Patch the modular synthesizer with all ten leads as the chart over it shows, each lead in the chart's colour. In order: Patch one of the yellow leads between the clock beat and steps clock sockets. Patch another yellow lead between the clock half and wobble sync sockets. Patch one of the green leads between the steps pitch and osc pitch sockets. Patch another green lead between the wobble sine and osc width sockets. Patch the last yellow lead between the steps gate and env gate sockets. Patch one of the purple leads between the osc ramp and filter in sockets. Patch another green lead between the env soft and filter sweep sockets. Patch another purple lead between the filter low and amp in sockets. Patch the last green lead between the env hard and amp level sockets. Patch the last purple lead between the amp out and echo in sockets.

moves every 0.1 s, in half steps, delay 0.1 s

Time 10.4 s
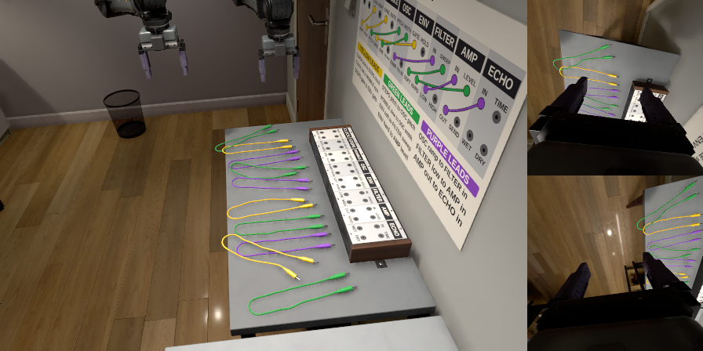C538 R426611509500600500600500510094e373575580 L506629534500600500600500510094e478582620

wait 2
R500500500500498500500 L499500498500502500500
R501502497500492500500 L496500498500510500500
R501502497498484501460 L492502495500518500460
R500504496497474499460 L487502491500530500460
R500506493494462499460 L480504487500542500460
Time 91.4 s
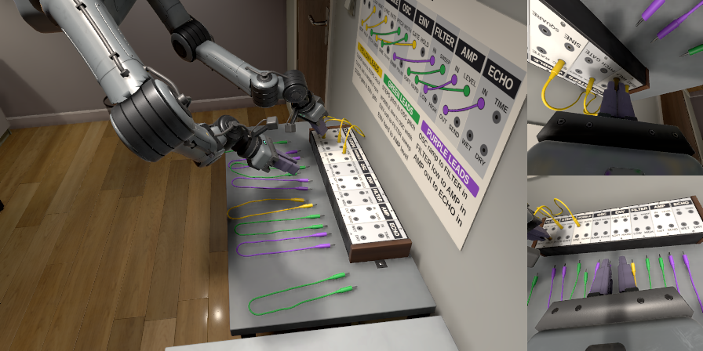C538 R514653449577562515520500402016e458568371 L539662505543586528437506578005e442594530

hold
hold
L487524509
L492516505
L497506502
L501500502
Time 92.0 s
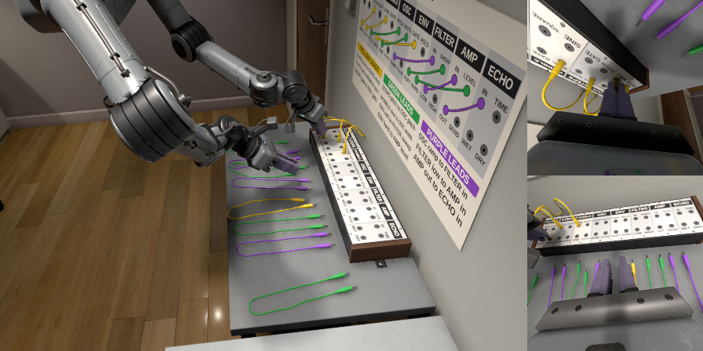C538 R514653449577562515520500402016e458568371 L539662505542586528437505578005e443594530

L503498501
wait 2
L501500502500500500511
L501502502
hold
L500502500
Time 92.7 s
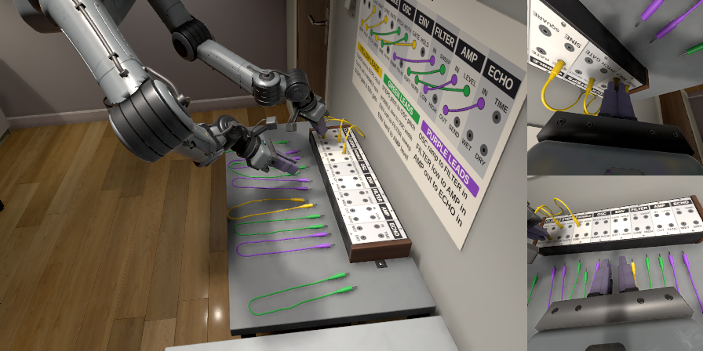C538 R514653449577562515520500402016e458568371 L539662505540587528437504578005e443594529

L499498498
L495490496
L487474491
L481458489
L478442488500504500500
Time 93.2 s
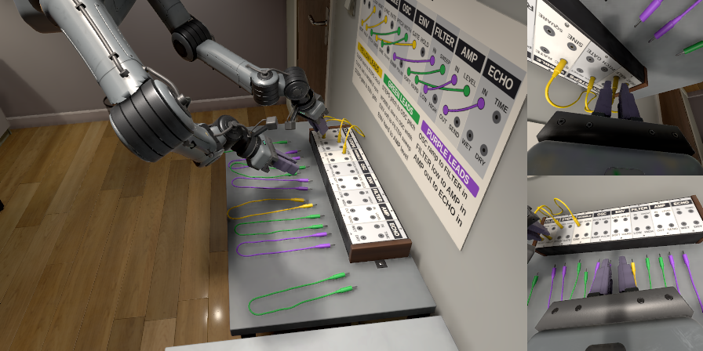C538 R514653449577562515520500402016e458568371 L538659504541587528437504578016e443594530

L480432491500510500500
L486434500500518500500
L491438508500522500500
L496446512501522502500
L500452512501520502500
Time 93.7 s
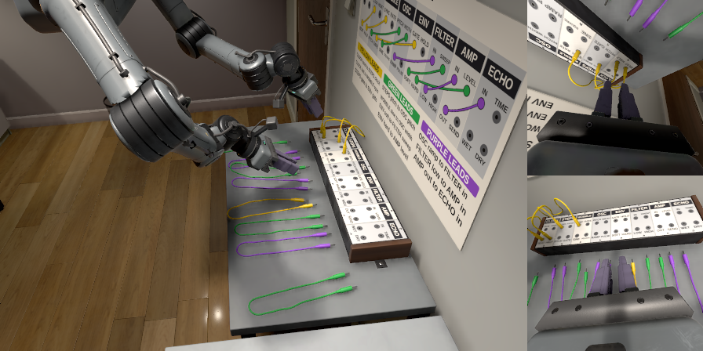C538 R514653449577562516520500402016e458568371 L533642503544587522447505585016e444596542

L501466509500516500500
L500480507500510500500
hold
L503498501
hold
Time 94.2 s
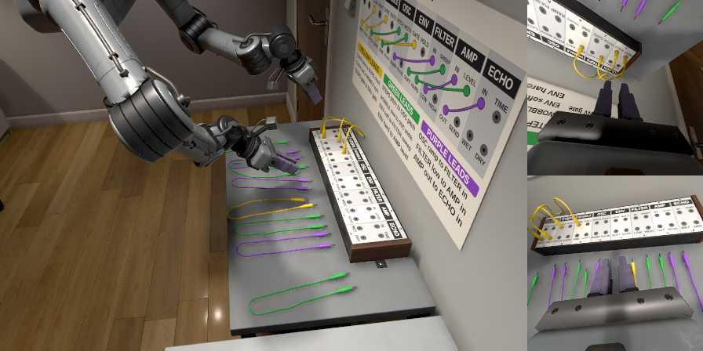C538 R514653449577562515520500402016e458568371 L533634505546587517458504591016e445596549

hold
hold
B498509500
B494524500
B492535500
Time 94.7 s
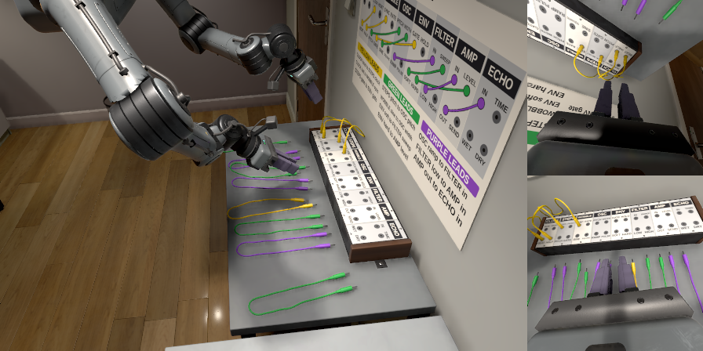C538 R513653450577562515520499402016e458568372 L532633506546587517458505591016e444595550

B492537500
B494529499
hold
hold
hold
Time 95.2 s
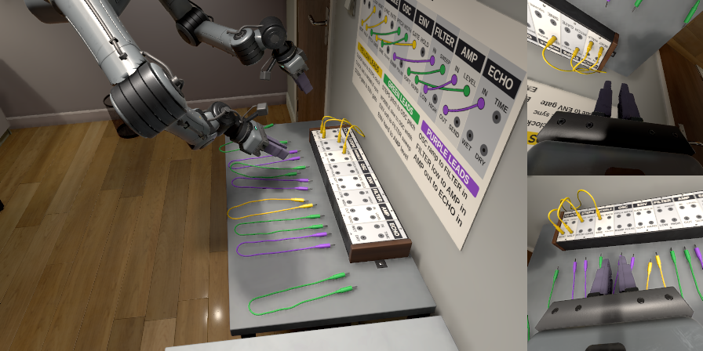C538 R508653466577562515520500402016e453568387 L528634522546587517458504591016e439596565

hold
hold
hold
hold
R499500506 L499500503503502501500
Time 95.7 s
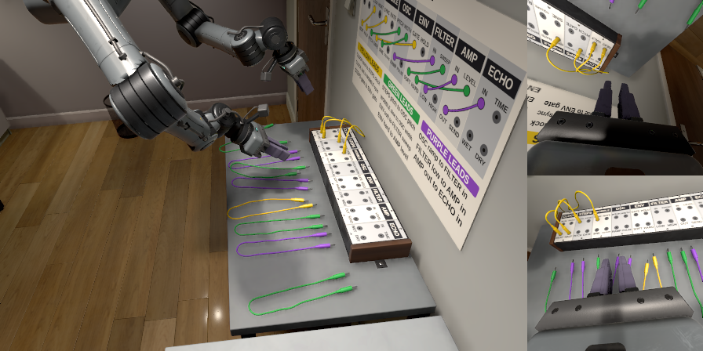C538 R509653464577562515520500402016e453568387 L528634520546587517458504591016e440595564

R498500515 L498500508506508501500
R496500535501504497500 L496500519510520501500
R493500559501506494500 L490500533518536503500
R488500581501506494500 L485500550529554505500
R489498595500508493500 L481500560538566507500
